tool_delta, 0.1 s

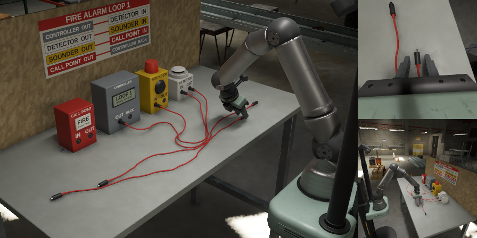R 262 830 1612, 45 82 36, 63 0 -77, 32. Camera 857, 0 47 88, 100 0 0

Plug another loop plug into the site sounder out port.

R495499508500500500500
